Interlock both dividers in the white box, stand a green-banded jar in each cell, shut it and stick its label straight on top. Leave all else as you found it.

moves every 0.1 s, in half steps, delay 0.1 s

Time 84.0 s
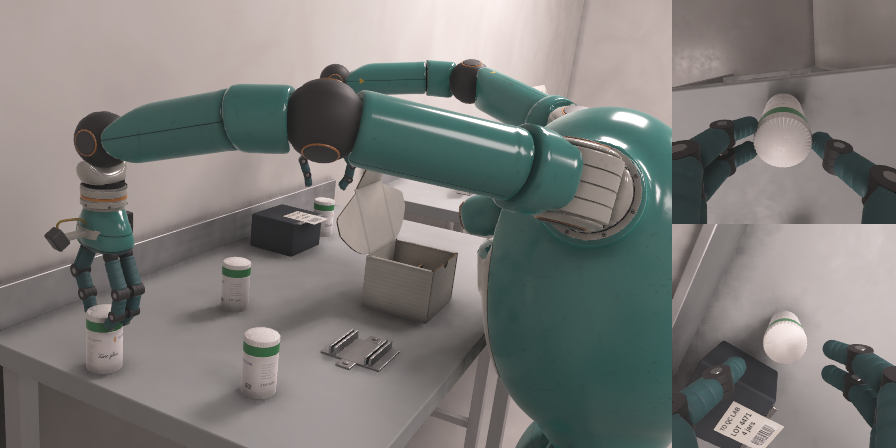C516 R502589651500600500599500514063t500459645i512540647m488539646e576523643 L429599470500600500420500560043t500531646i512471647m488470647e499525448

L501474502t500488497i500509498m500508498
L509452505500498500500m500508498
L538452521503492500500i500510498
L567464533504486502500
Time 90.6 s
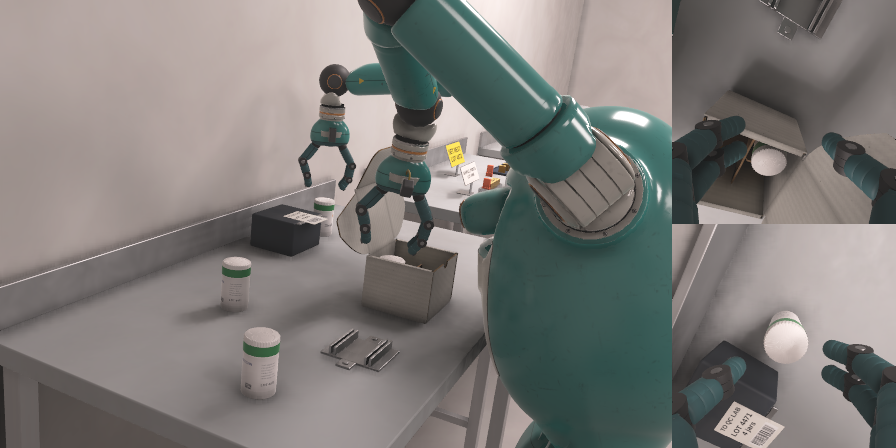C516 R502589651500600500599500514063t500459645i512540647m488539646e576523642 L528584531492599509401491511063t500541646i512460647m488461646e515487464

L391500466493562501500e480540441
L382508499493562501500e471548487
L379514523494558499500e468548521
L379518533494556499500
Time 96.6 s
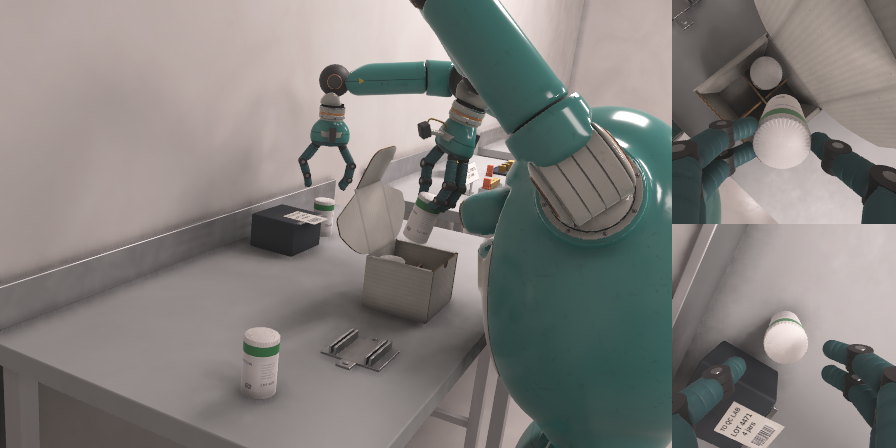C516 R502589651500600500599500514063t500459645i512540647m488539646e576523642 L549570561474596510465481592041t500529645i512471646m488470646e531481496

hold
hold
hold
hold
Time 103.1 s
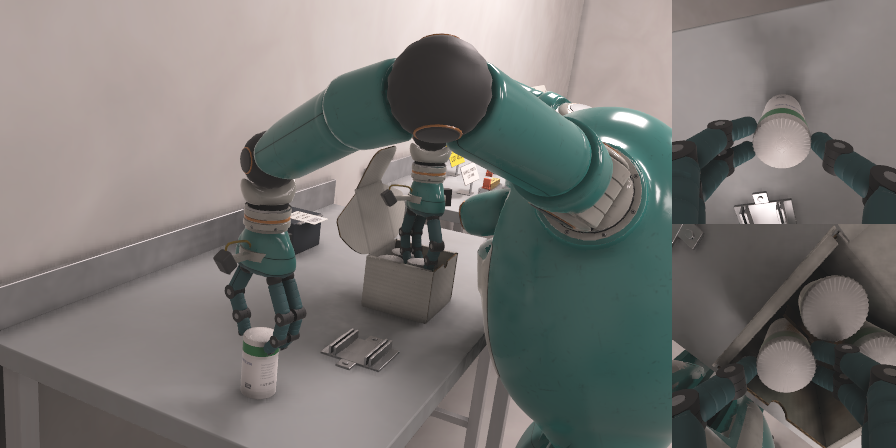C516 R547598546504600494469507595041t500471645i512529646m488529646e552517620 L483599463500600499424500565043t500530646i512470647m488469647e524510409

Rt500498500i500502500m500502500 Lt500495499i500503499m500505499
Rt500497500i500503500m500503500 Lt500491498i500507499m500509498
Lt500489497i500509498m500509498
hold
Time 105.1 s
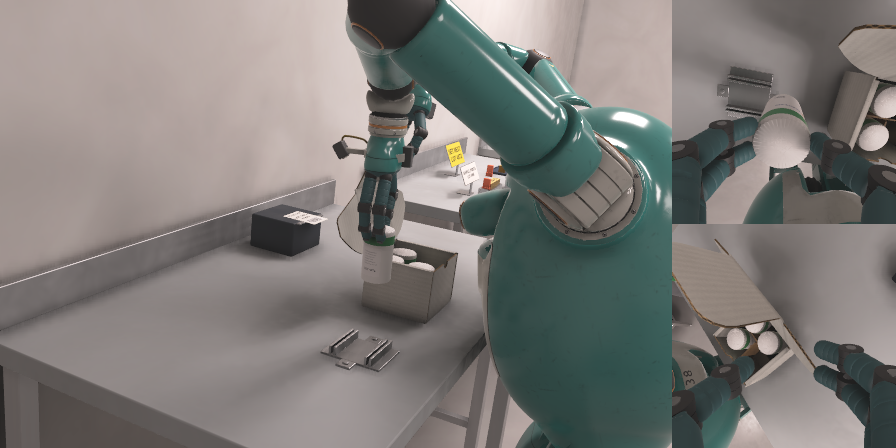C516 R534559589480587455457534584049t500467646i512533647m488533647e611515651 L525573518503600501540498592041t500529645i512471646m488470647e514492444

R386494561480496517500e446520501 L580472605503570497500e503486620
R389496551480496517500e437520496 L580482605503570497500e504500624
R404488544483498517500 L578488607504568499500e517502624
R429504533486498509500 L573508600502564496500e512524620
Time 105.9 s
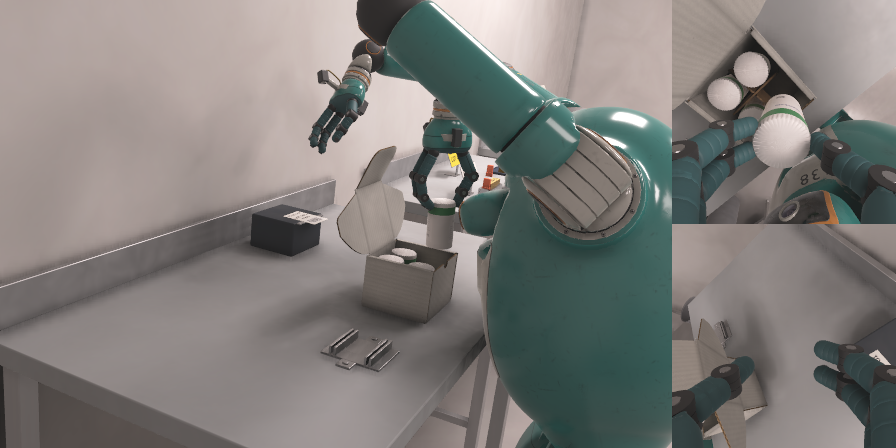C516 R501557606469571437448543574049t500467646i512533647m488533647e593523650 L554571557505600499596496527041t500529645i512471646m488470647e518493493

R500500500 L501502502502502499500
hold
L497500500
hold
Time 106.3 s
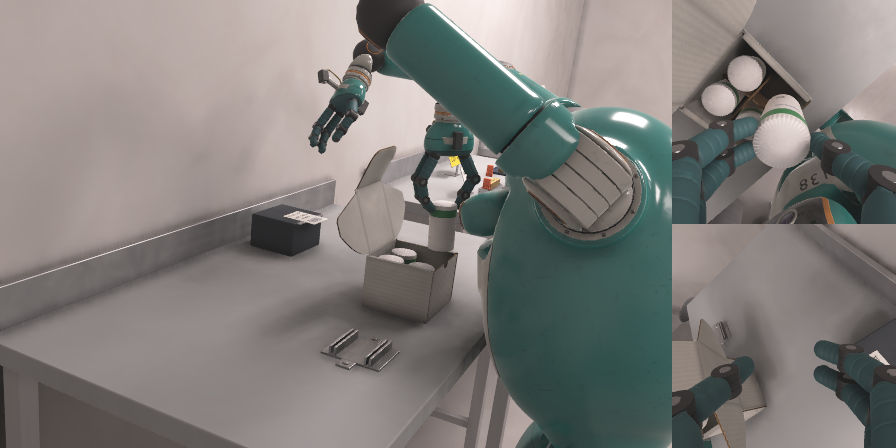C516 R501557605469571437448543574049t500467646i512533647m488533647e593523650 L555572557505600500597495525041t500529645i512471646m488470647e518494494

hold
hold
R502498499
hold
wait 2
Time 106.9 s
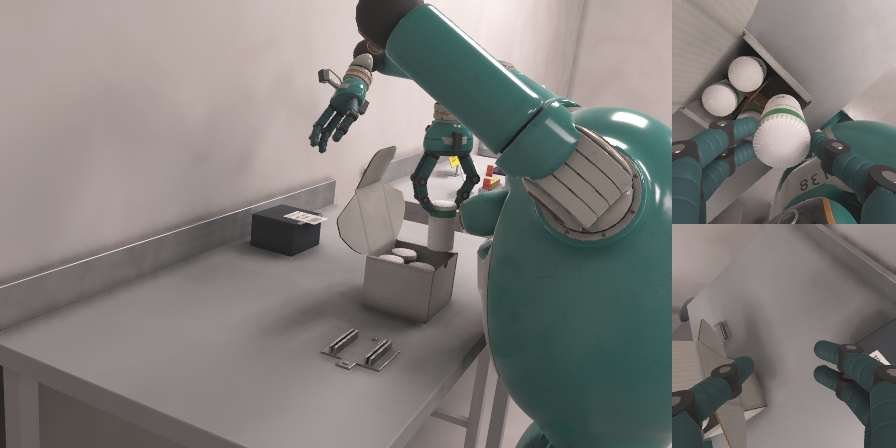C516 R501556605469571437448543574049t500467646i512533647m488533647e593523650 L555572557505600500597495525041t500529645i512471646m488470647e517494494

L494516505498498501500
L488532510
L491548508
L494560502
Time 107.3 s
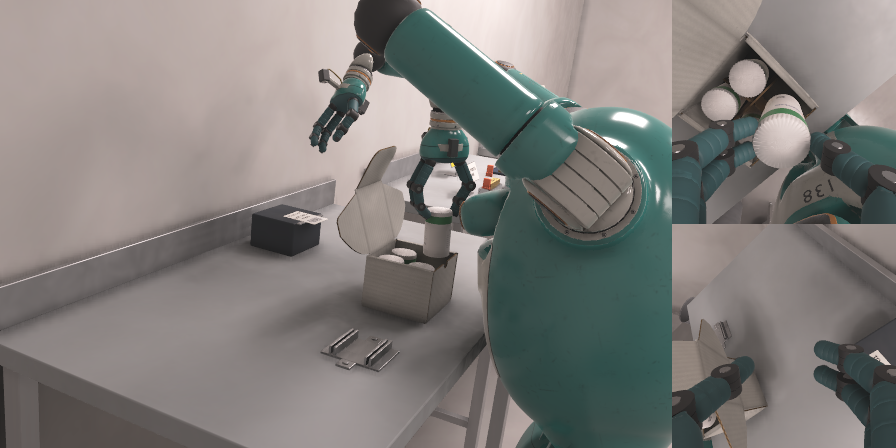C516 R501556605469571437448543574049t500467646i512533647m488533647e593523650 L553576559505600499596496526041t500529645i512471646m488470647e517496496

L499566498
L496564498e497524518
L496554498e499518514
L496542498e496520511
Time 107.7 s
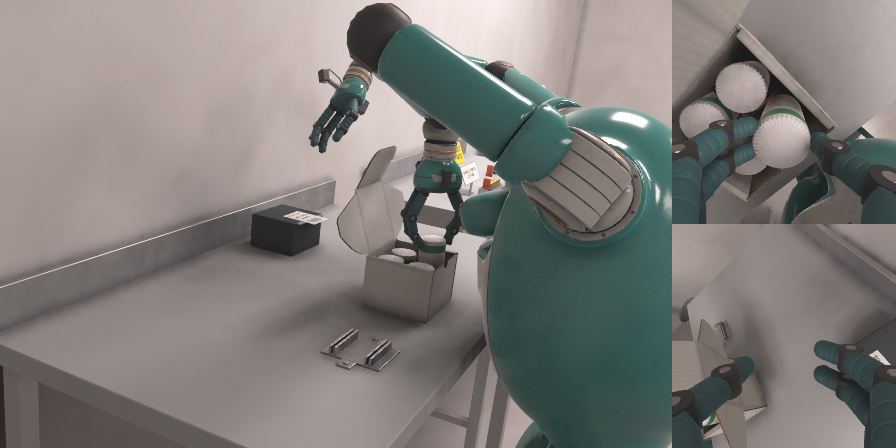C516 R501556605469571437448543574049t500467646i512533647m488533647e593523650 L552590559505600499597496526041t500529645i512471646m488470647e515502500

L497534500
L497528500t500492498i500507499m500507499
L499522498t500497500i500502501m500502500
Lt500500499i500498502m500498500
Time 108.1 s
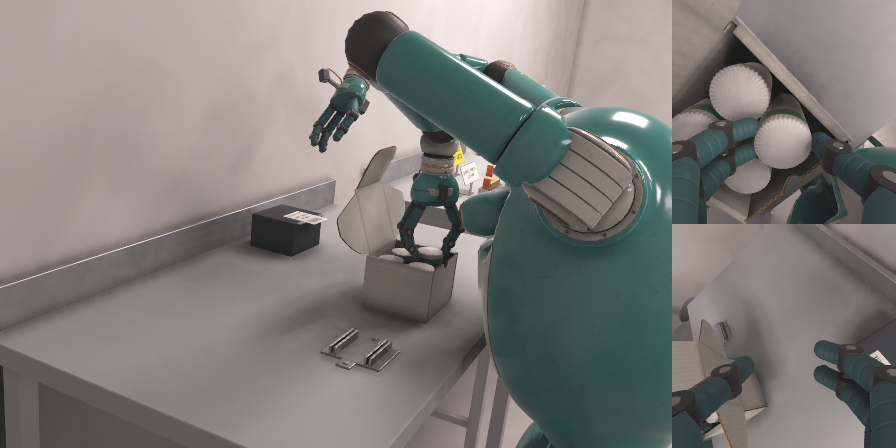C516 R502556605469571437448542574049t500467646i512533647m488533647e593523650 L551595559503600500596497526041t500530646i512473644m488471646e515505501

Lt500501499i500496502m500497500
Lt500501500i500494503m500496500
L500516500497500497500
Li500493504m500499500
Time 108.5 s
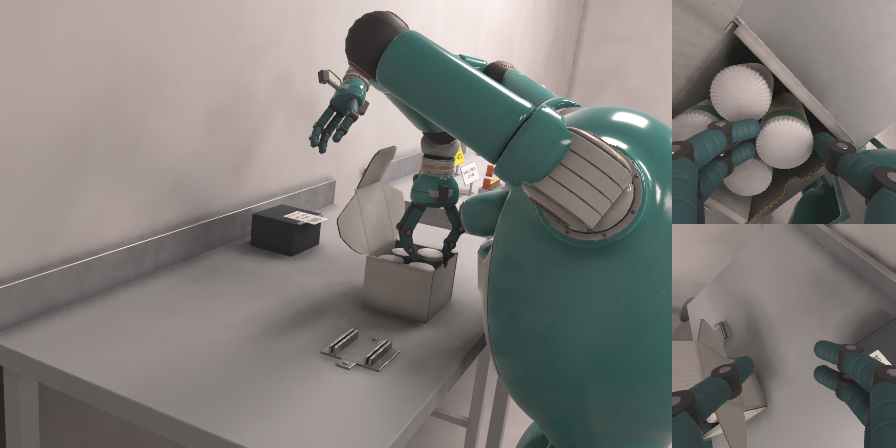C516 R501557605469571437448543574049t500467646i512533647m488533647e593523650 L551596559503600500596497526045t500533646i512473643m488468647e515505501

Li500492505
L499512498i500490505
L499498498i500489506
L499480498497502497500i500487506
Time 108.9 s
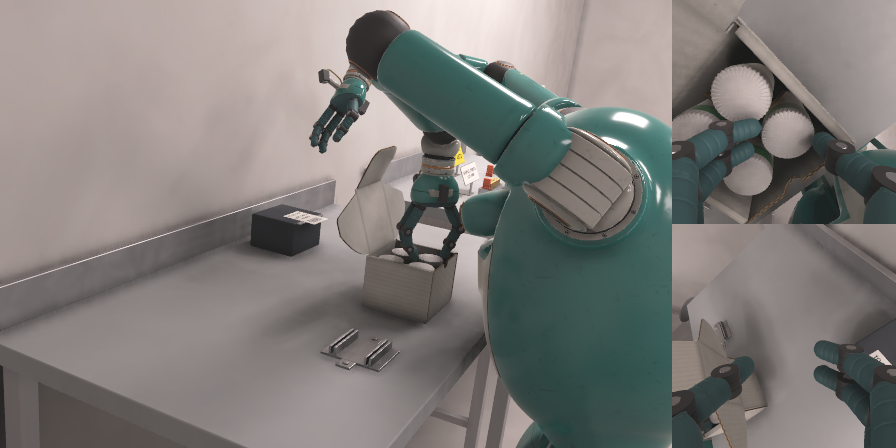C516 R501556605469571437448543574049t500467646i512533647m488533647e593523650 L551595559502600500596498526045t500532646i512473644m488467647e515505501

L497456500499508498500i500487504
R500498500 L500436500500514500500t500501500i500498500
L502436499503524503500i500505498
L502450499502530506500i500506498
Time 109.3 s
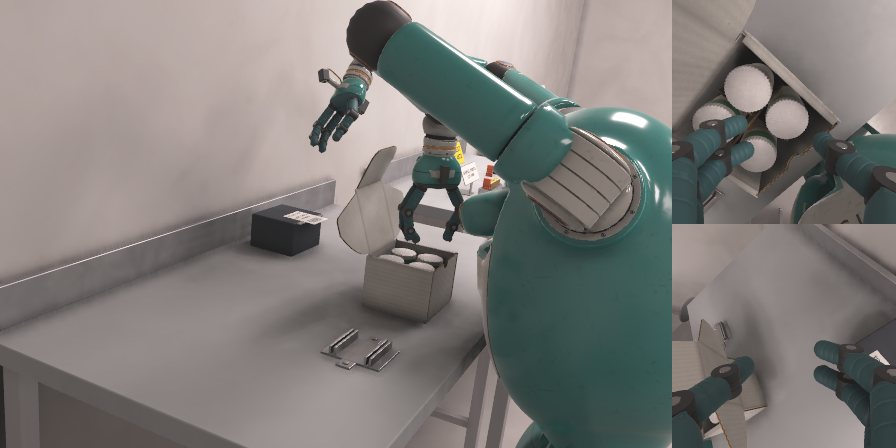C516 R501556605469571437448542574049t500467646i512533647m488533647e593523650 L551585559502600499598498519051t500533646i512462649m488467647e515502499

L500474500501520504500
hold
hold
L500500500
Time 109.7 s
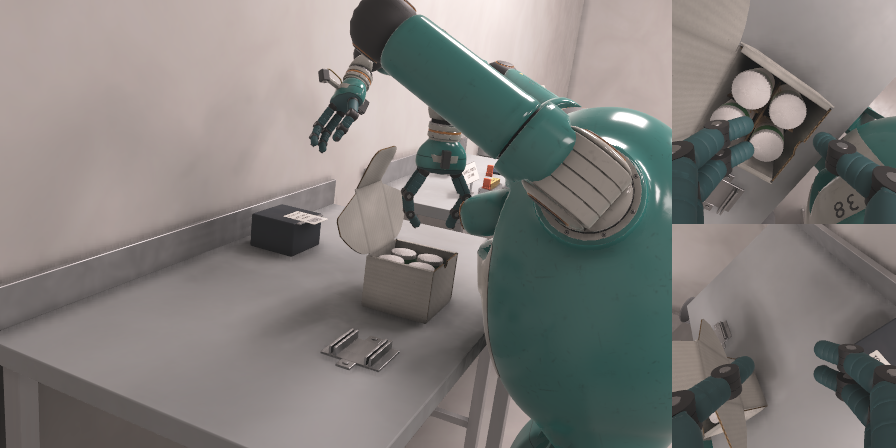C516 R501556605469571437448543574049t500467646i512533647m488533647e593523650 L551580559499600500600501507049t500533646i512467647m488467647e516499497

B499500500
B492500499
B480500498
L506498498500500500500 B465499497
B453499497
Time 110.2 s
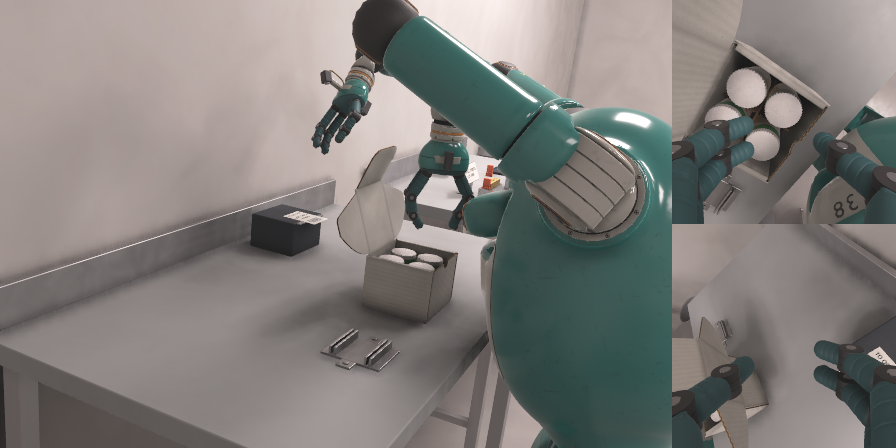C516 R504557605469571437448543574049t500467646i512533647m488533647e597523649 L554580558500600500600500507049t500533646i512467647m488467647e519499496

B445499496
B441499495
B441499495
B446499496
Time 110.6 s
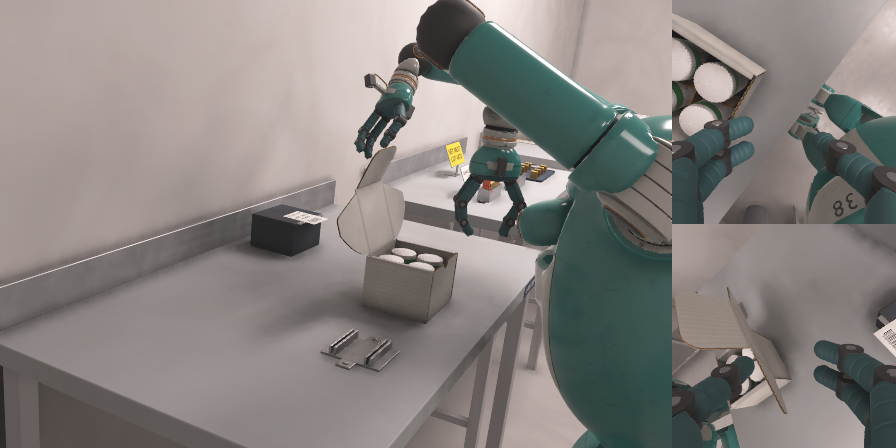C516 R528556599468571437449543575049t500467646i512533647m488533647e621523642 L577580551500600500600500505049t500533646i512467647m488467647e541499490

B453499496
B464499497
B478500498
hold
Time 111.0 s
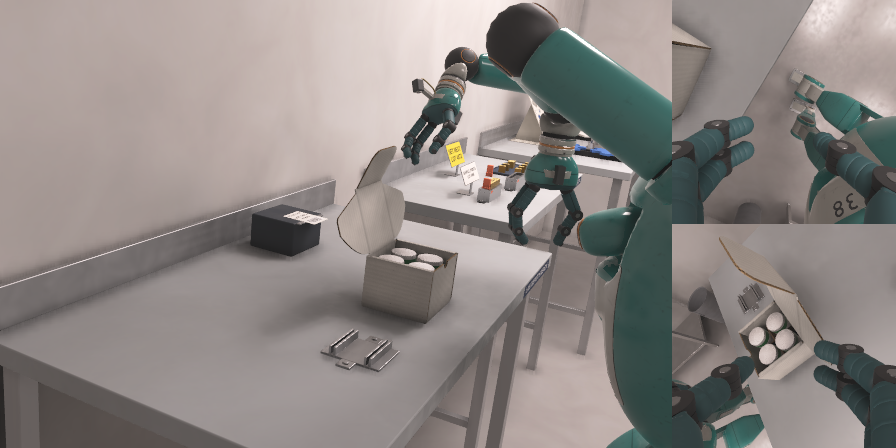C516 R550556593467571438450542575049t500467646i512533647m488533647e643523635 L599580545499600500600501504049t500533646i512467647m488467647e561499484

hold
hold
hold
hold
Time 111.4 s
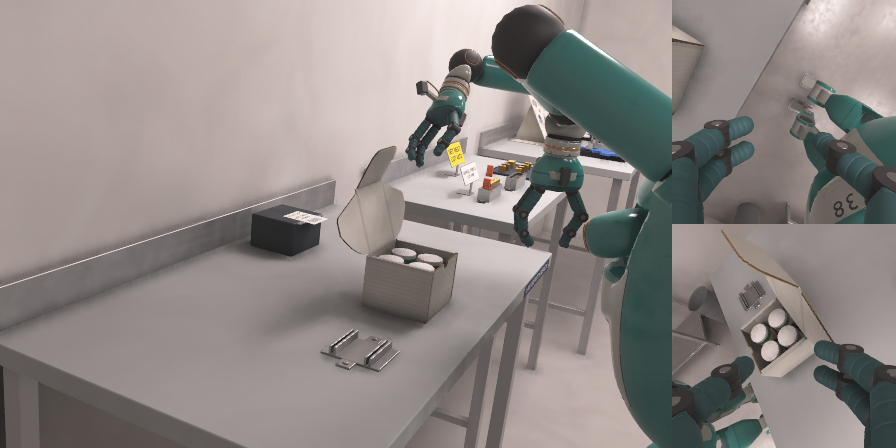C516 R550557593467571438450543575049t500467646i512533647m488533647e644523635 L599580544500600500600500504049t500533646i512467647m488467647e562499484

hold
hold
hold
hold
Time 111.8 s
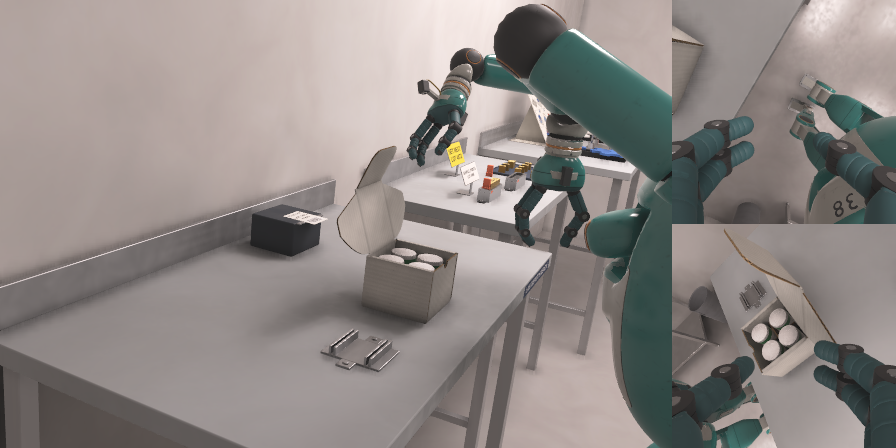C516 R551556593467571438450543575049t500467646i512533647m488533647e644523635 L600580544500600500600500504049t500533646i512467647m488467647e563499484

hold
R493504501t500505500i500495500m500495500 L475494498506498498500t500494500i500506500m500505500
R484510503t500512500i500488500m500488500 L444488496510498494500t500488500i500512500m500512500
R480514504t500503500i500499500m500499500 L413482492516496488500t500498500i500501500m500501500
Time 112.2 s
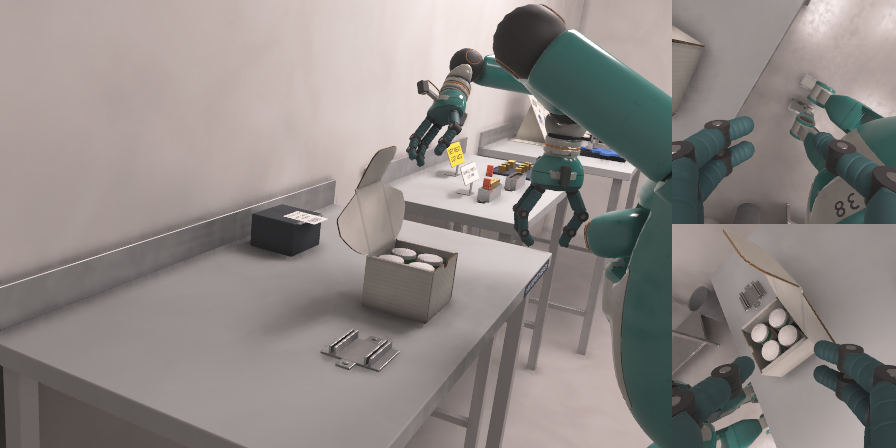C516 R551556593467571438450543575047t500467646i512532647m488532647e644523634 L598579544500600502600500504047t500532646i512468647m488468647e561499482

R481512503t500505499i500496499m500496499 L391476492521496487500t500495499i500504499m500504500
R481512503t500504500i500496500m500496500 L377472491525496486500t500496500i500504500m500504500e457532399
R480514504t500505500m500495500 L373470492526494485500t500495500e465536403
R476518506i500495500m500496500 L370470492526494485500t500499500i500501500m500502500e472542413
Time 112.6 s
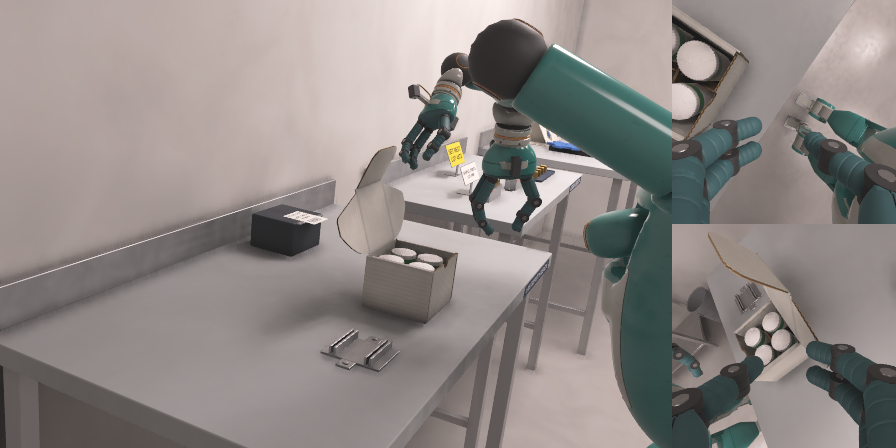C516 R547559594467571438450543575033t500475645i512525646m488525646e640525634 L575574543509598517599489506032t500524645i512475647m488475647e551505462

R471520507t500503499i500498499 L369472490525494486500t500495499i500504499m500504499e479546431
R470520508t500507498i500495499m500495499 L367472492525494486500t500499500i500502500m500502500e483546448
R471518507t500500501i500499500m500499500 L367470492526494485500e487544464
R477522501t500498501 L369474490526494485500e487546482
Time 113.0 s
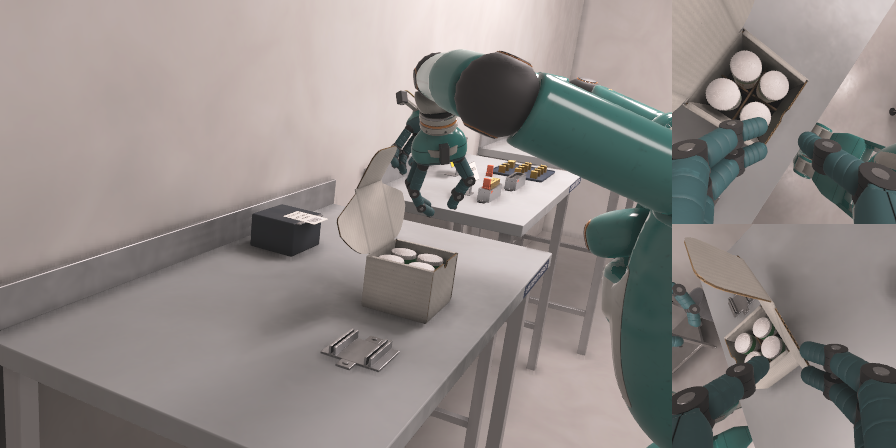C516 R541563595467571438450543575023t500480645i512520646m488521646e634527632 L547567541519591536597477508024t500520645i512479646m488479646e546515446

R483516496 L370474492526494488500t500501500e490542501
R488512492 L380488494526494488500e490544516
R492516488 L395508496525496486500
R492516488 L426532498520496490500
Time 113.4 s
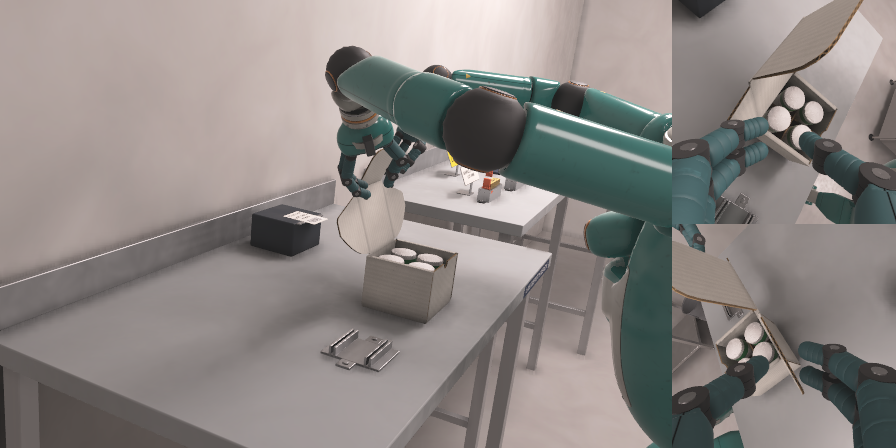C516 R537567594467571438450543575024t500479646i512520646m488520646e630529631 L519562539528580554593464506025t500521646i512479647m488479647e543525446

R494512490 L459544502515496492500
R498506491 L483532502
R500502497 L496512501503498500500
hold
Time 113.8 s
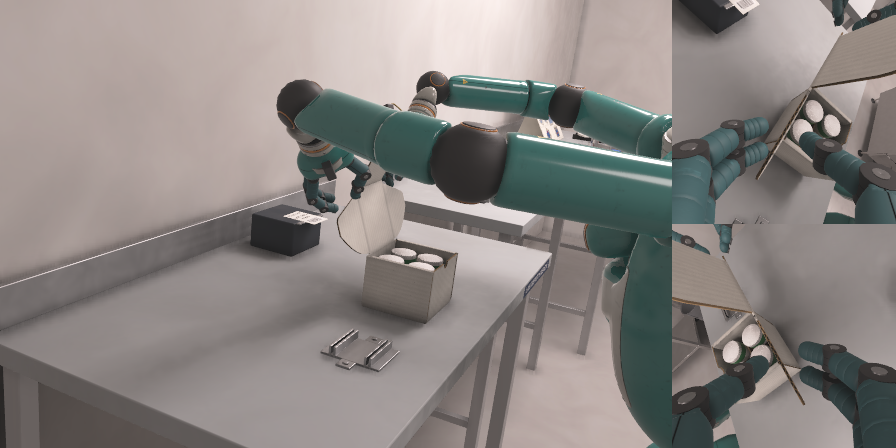C516 R535570592467571438450543575024t500479646i512520646m488520646e629530630 L508570539532571563590457503025t500521645i512479647m488479647e542534450

hold
hold
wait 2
R498500501
hold
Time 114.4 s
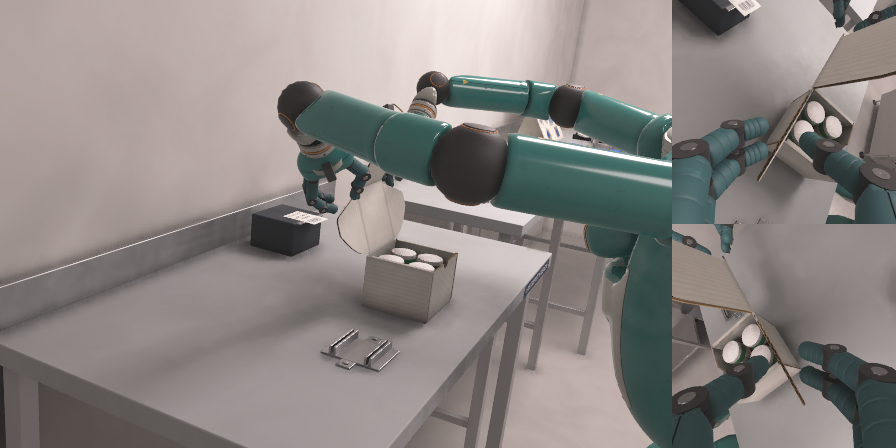C516 R535570592467571438450543575024t500479646i512520646m488520646e629530630 L508570539531571563591458503025t500521645i512479647m488479647e542534449

hold
hold
R505518490501500502500 L508520501
R510534481503504500500t500501499 L514536501496496498500t500499500i500501500
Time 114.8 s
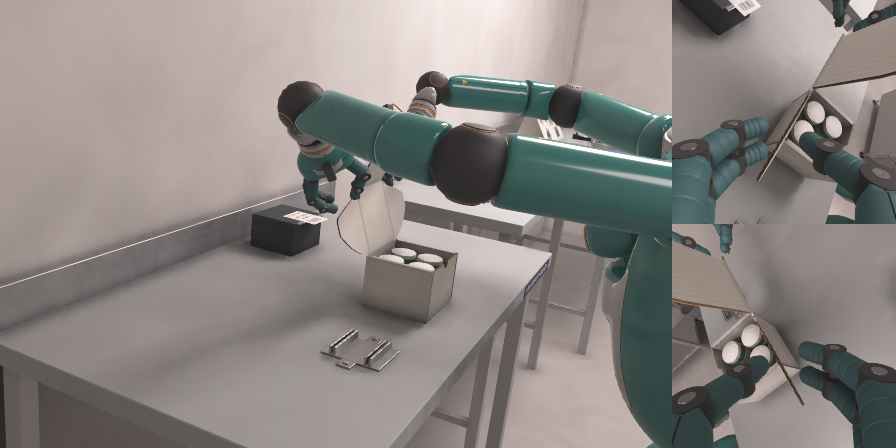C516 R535570592467571438450542575024t500479646i512520646m488520646e629530630 L508570540531571563591458503025t500521645i512479647m488479647e542534449

R510532481505520488500t500501500i500499500m500499500 L514532501485478495500t500496499i500504499m500503499
R508514485509540476500t500502500i500498500m500498500 L511512501472458493500t500498500i500503500m500503500
R508502491512554468500t500505498i500497499m500497499 L511502498464444492500t500495499i500504499m500504499
R509498492515562463500t500501500i500499500m500498500 L514498498460438490500t500500501i500501500m500501500
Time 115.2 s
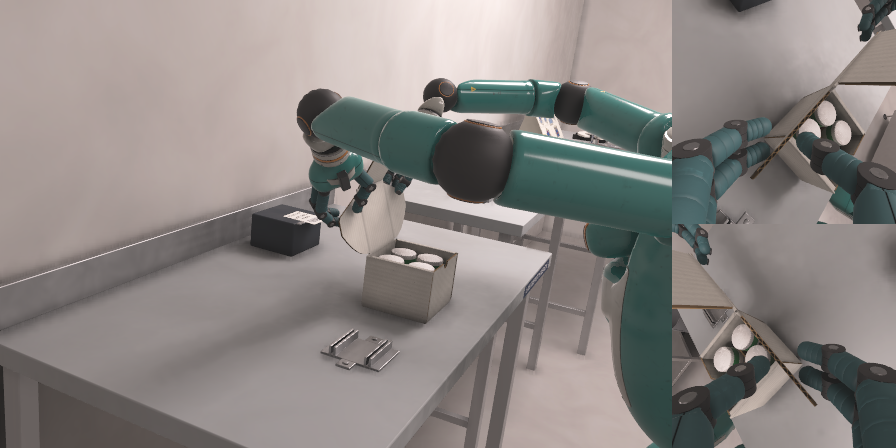C516 R537576589464578449472543586022t500480645i512519646m488519646e631528631 L511576539521579558585456529020t500519645i512482646m488481646e542532445

R515492484516568464500t500505498i500497499m500497499e489434478 L524492497461434492500e515418511
R523490475515572468500t500508497i500494498m500493498e488432474 L534490497463430495500i500499500m500501500
R525488468514574474500t500510496i500492497m500491497 L540490497468426497500t500501500m500502500
R522488465510574478500t500506498i500496499m500493498 L542490503473426494500t500502500i500498500m500501500
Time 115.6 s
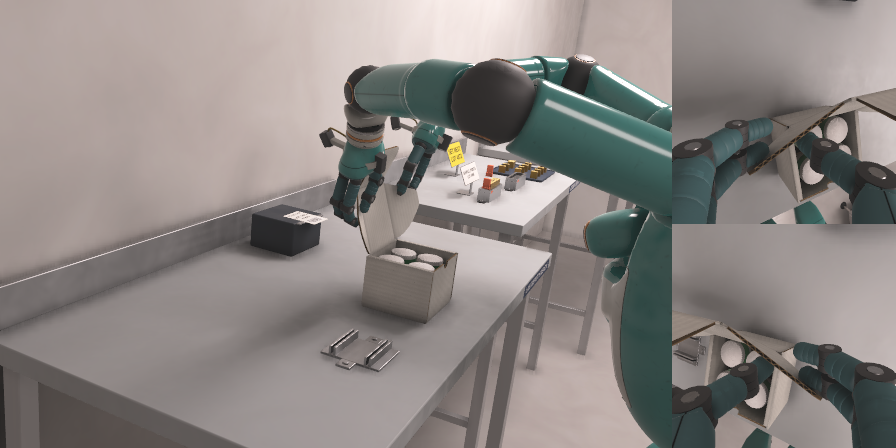C516 R541574585467591477528533590016t500484644i512514645m488520646e630515627 L516574539499592539556468576021t500519646i512482646m488480647e546516447

R518490469491574487500t500501500i500502501m500498499 L538490504494428484500
R515490471470568497500t500498501i500506502m500501500 L532490506514434474500t500504499i500496500m500498499
R510490481454548506500t500497500i500507501m500502500 L520490504531454465500
R504492489444526512500t500500499i500503501m500499500 L510492502541474462500t500504499i500496500m500496499
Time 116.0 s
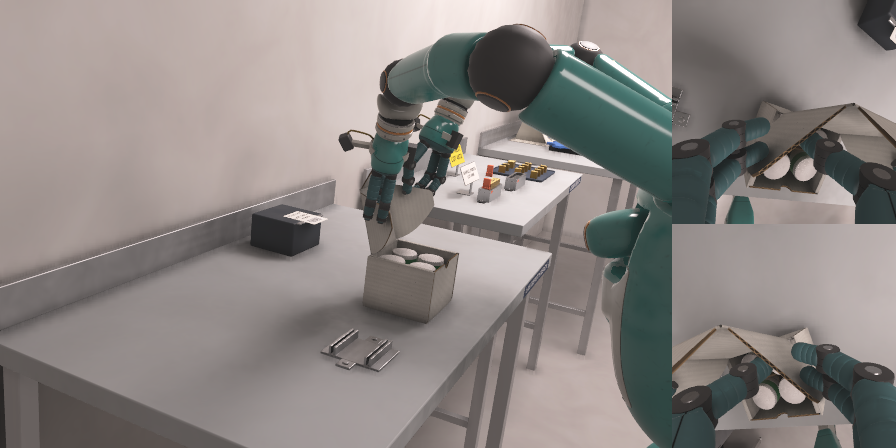C516 R544572578465592483569538561019t500482645i512515645m488521646e629508624 L524572540495592538508463592026t500523646i512480646m488479647e549506448

R500496497441514515500t500499500i500502501m500499500e558538539 L501494502546484462500t500505500i500496500m500496500
R499496498442512516500t500497500i500505501m500503500 L500494503548488463500t500506500i500494500m500494500
R500496500442518513500t500492500i500508500m500506499 L498496501545482463500t500505500m500495500
R500500500444524509500t500495500i500505500m500503499 L500500500539474460500i500495500m500495500
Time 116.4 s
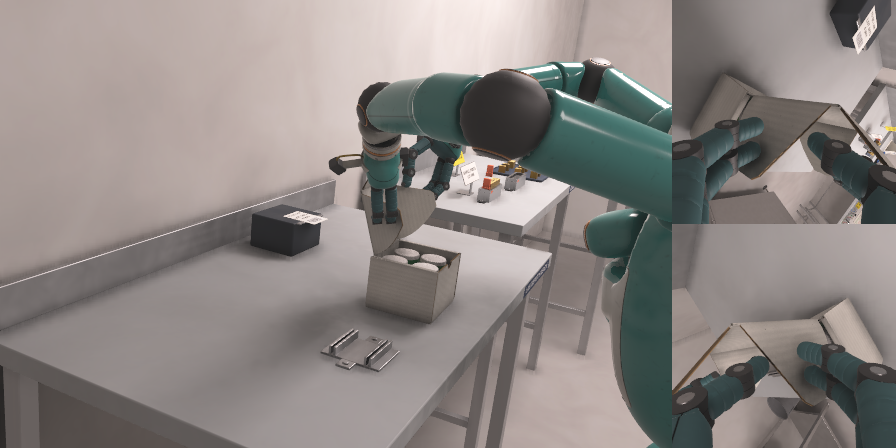C516 R544571577452573452570565530027t500478645i512520646m488525647e640516631 L525570541512573567482435574039t500529645i512474646m488471647e546518434

R500504500446538499500t500493500i500508500m500506499 L500504500527462455500t500501500
R498508501450548488500m500505500 L499508498516452451500t500501500i500497500m500497499
R500508500457544485500t500495501i500506501m500506500 L500508500511456458500e508492479
R502508499467536487500 L500506500508464466500e507488486
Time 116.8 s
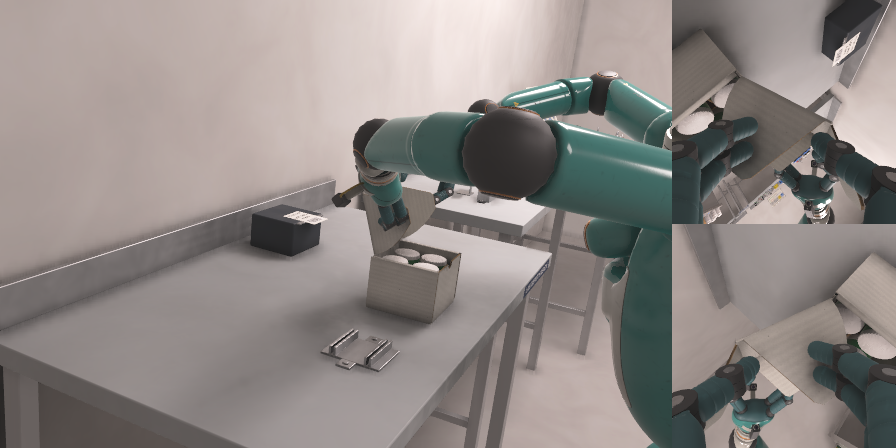C516 R544571577437554444573566482043t500470645i512528646m488533646e648522635 L525571541510555583441436550046t500532645i512470646m488466646e546526425

R500504500482520492500i500502500m500502500 L498504501504480480500i500499500m500501500
Rt500499500 Lm500502500
Rm500500501 Lm500503501
Rm500499501 L500500500m500503501
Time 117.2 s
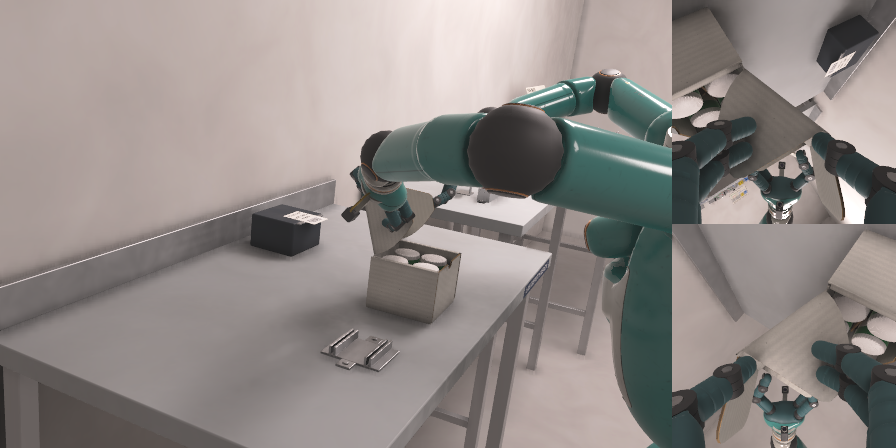C516 R544572577433551446573559465048t500468646i512531647m488535646e649521635 L524572541506552585428443540047t500532645i512469646m488466646e547525423

Lm500503501
Rm500499500
Rt500497500i500503500m500502500 Lt500503500i500497500m500499500
R498502501498502491500 L497500503495498494500
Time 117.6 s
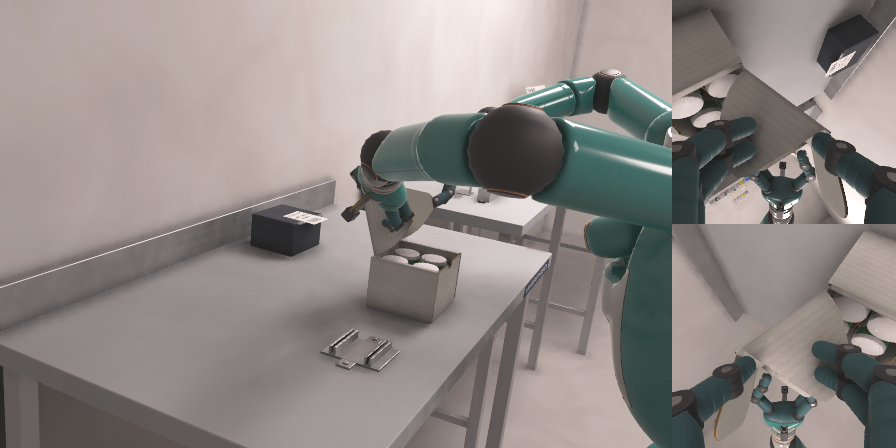C516 R544572577433551446573559465047t500468646i512531646m488533647e649521635 L524572541506552585428443540046t500532645i512469646m488468647e547525423

R495502504495504483500t500496500i500504500m500504500 L495502504488496486500t500504500i500496500m500497500
R493502504494502478500t500496500i500504500m500505500 L497502505487496485500t500504500i500496500m500496500
R493502504494502478500t500496500i500504500m500506500 L497502505487496485500t500504500i500496500m500495500
R494502502496502480500t500496500i500505500m500507500 L497502505487496485500t500504500i500496500m500493500
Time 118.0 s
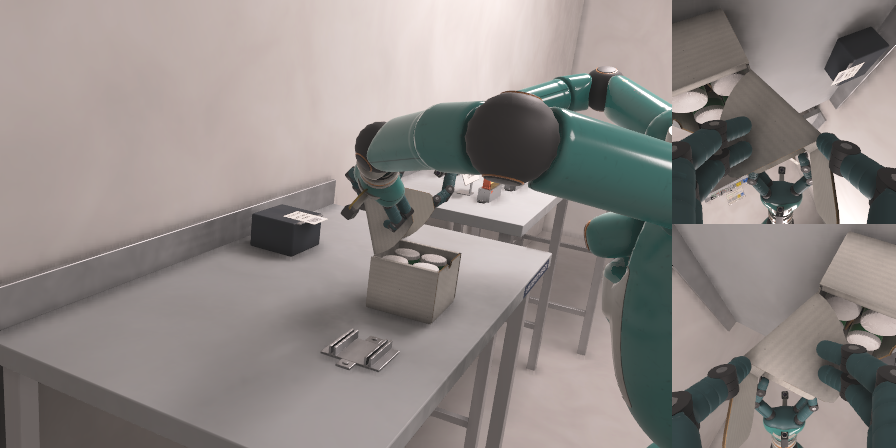C516 R543572578440558445580548462056t500463646i512535646m488537647e647520634 L524572541509558581423453542055t500537645i512465646m488465647e547522426

R495502504496504480500t500496500i500504500m500507500 L497502505485496483500t500504500i500496500m500493500
R494502502494504478500t500496500i500505500m500507499 L497500505485496483500t500505500i500495500m500492499
R494500502494502478500t500496500i500505500m500506499 L497500505487496485500
R495502504494502478500t500495500i500505500m500506499 L495502504487494485500t500505500i500495500m500493499
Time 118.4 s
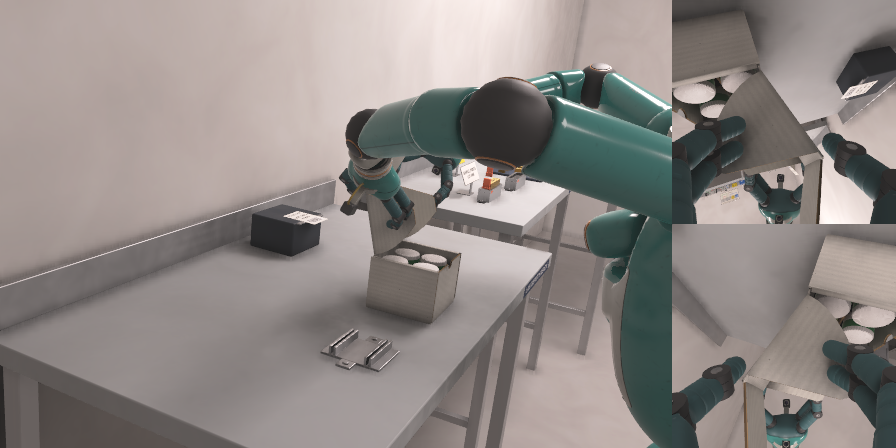C516 R542573578448565444585533459067t500459646i512540646m488545646e642519633 L523572542514565575416467544066t500542645i512460646m488457646e546520432

R494502502496502480500t500495500i500505500m500506500 L497504505487496485500t500504500i500495500m500494500
R493502501496496480500t500496500i500504500m500505500e467494487 L497502508488502486500t500504500i500495500m500494500
R492504497497486481500 L499502511489510488500t500503500
R492502485502472490500m500501501 L508502515492528494500
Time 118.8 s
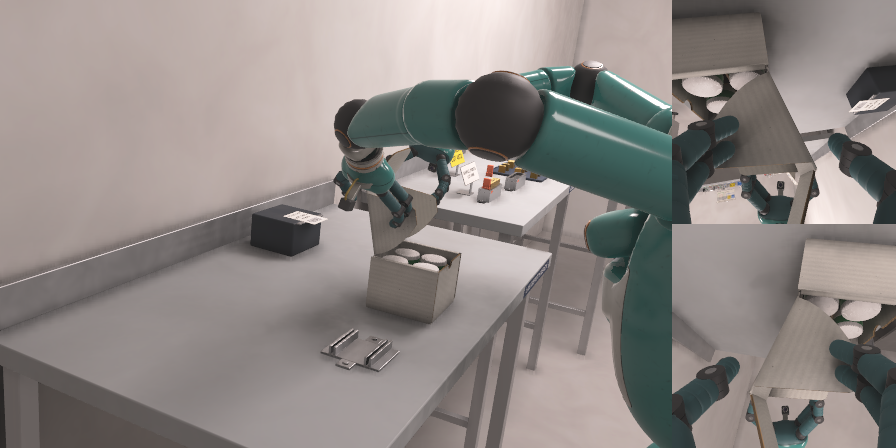C516 R541573579460570441590518460078t500453646i512546647m488551646e637518631 L522573543521570569414481546077t500546645i512455646m488450646e545518438

R502504475506462500500m500500501 L519502515495540504500m500499501
R520506472513474518500m500498501 L534506502504526520500m500501501
R540510473518492532500m500497500 L546510486513508533500m500502501
R548514476520500538500 L548514476517498538500m500503500e516464427
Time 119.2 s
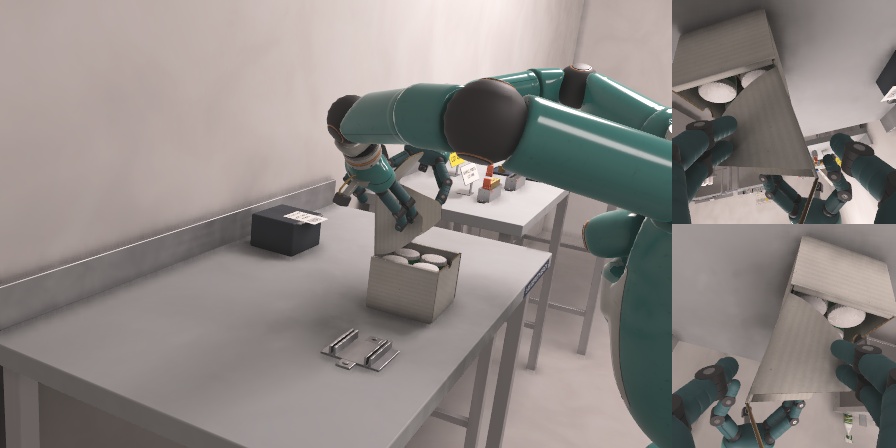C516 R543575574468572439595525481079t500453646i512546646m488551647e631519629 L527575545529572563427474563079t500548645i512454646m488449647e544521444

R541518480520502538500m500497500 L542518479519498539500m500503500
R534520484520502538500t500498500m500497500 L535522482519498539500m500503500
R532518485520500538500t500503500i500497500m500497500e538466498 L532518482517500538500
R533518487522492534500t500508500i500493500m500494500e526462493 L529518482512508538500m500503500
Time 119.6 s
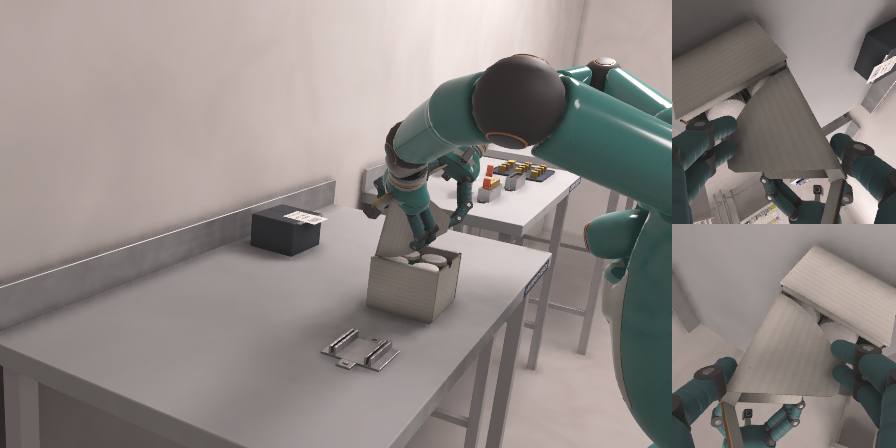C516 R551579570447569451583554486079t500452646i512546646m488548646e644515633 L536578541506568573438445557077t500548645i512454646m488452647e548514431

R530518492524484527500t500511499i500491500m500493500 L522518483508514536500
R521522497521488521500t500506500i500495500m500495500 L515524487504512529500
R514522498514492519500t500506500i500495500m500494500 L511522491506506522500
R514520498512494519500t500493500i500508500m500504500 L511518491507504520500
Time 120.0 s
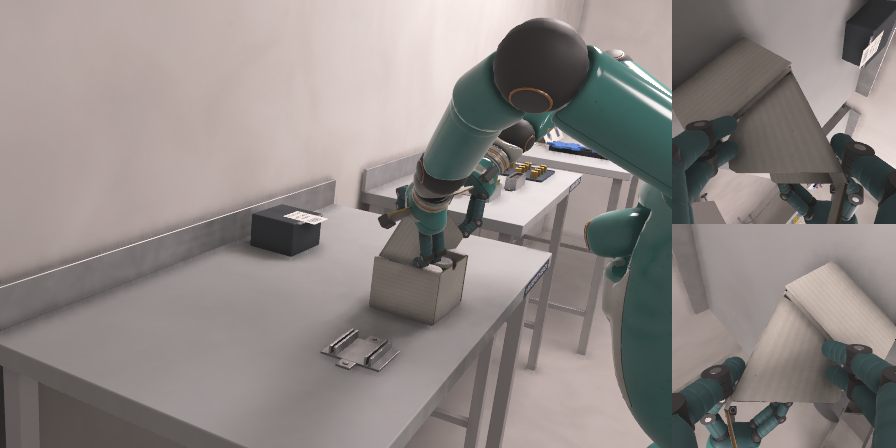C516 R557583568437564456571571502065t500459645i512539647m488542646e648511632 L540583537497564577459429557077t500548645i512454646m488454646e552504431

R511514501508498512500t500491500 L506510492505502514500
R504504502504500505500t500491500 Lm500499500
Rt500496500i500503500 L497502497
R497500500t500501500
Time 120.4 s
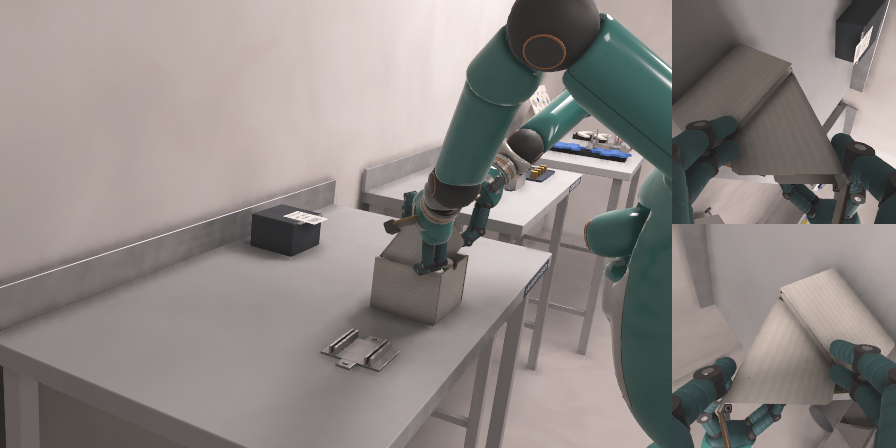C516 R559585568433561458565575506079t500450646i512546647m488546646e651517634 L542584536493561579465424555077t500548645i512454646m488454647e556494440

Lt500501500i500497500m500497500
L490492498496500495500t500502500
L475482490492496491500i500498500
L471470485480488477500e482562425
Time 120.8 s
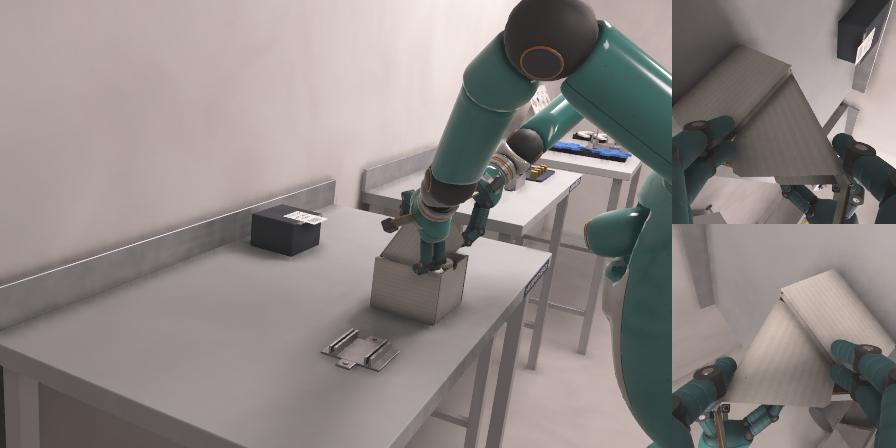C516 R559585568433561458565576506078t500451646i512546647m488546646e651517634 L540583536494563577463426557081t500550645i512451646m488452647e555496437

Rt500501500 L485460492466482461500
L499456498458478449500
L505454503455478446500
Rt500501500 L503456503454478445500
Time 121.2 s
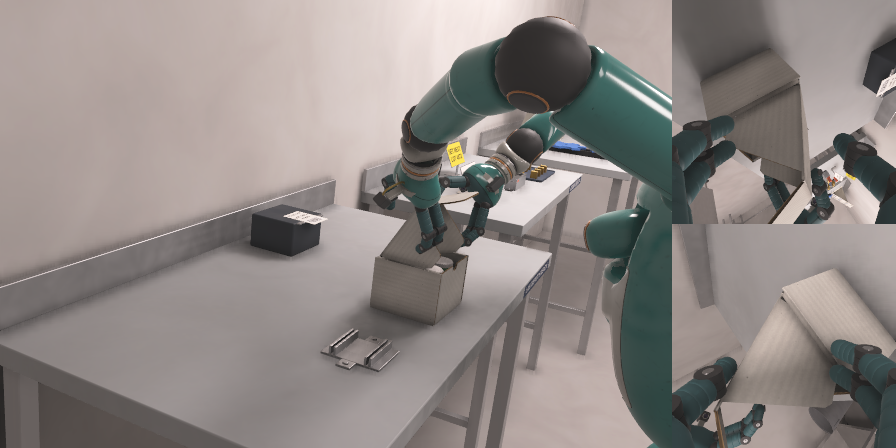C516 R559585568433561458565576507078t500452646i512546647m488546646e651517634 L537575534506581559436458564082t500550645i512451646m488451647e552504430

L501456502455478446500
L505462506454478447500
L509472511454478447500
L516484518454478447500
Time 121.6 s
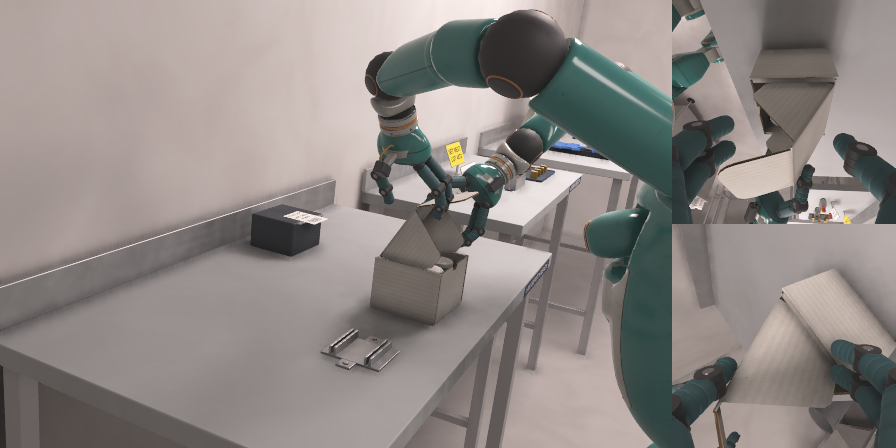C516 R559585568433561458565575507077t500452646i512546647m488546646e651517634 L539566534533589533418510557082t500550645i512451646m488451647e551502446

L523494523455478446500
L532500539465482457500
Rt500502500 L540504558476490473500
L539504562489496488500
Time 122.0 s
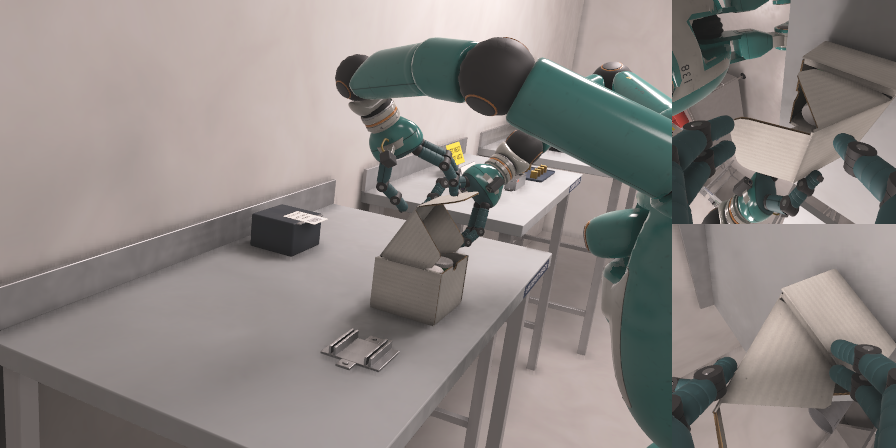C516 R558585568433561458565575507077t500452646i512546647m488546646e651517634 L545565541560579515422552536082t500550645i512451646m488451647e550510468

L531506550497498497500
L521514530505498509500e509484508
L514524507514498525500
L509534495520500535500
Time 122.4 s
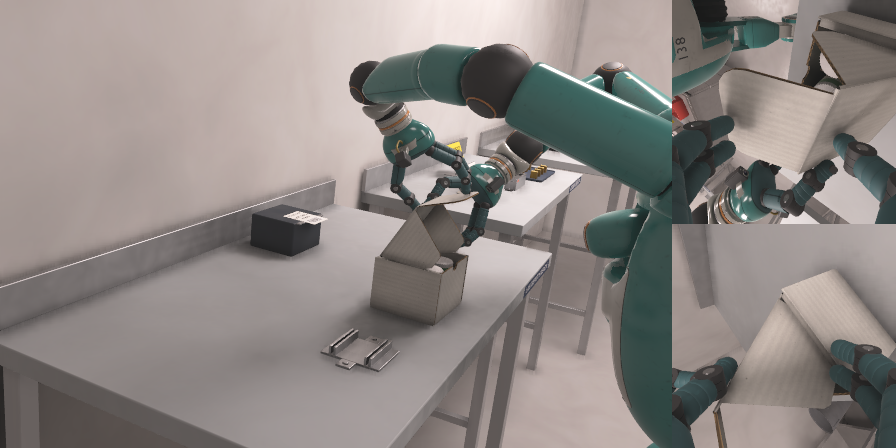C516 R558585568433561458565575507077t500452646i512546647m488546646e651517634 L551567550558580515421551534082t500550645i512451646m488451647e553512478

L509544492523500538500t500498500i500502500m500502500
L508548493522498537500t500494500i500504500m500503500
Rt500499500 L506546495520498535500t500492500i500506500m500505500
L505538496516500531500
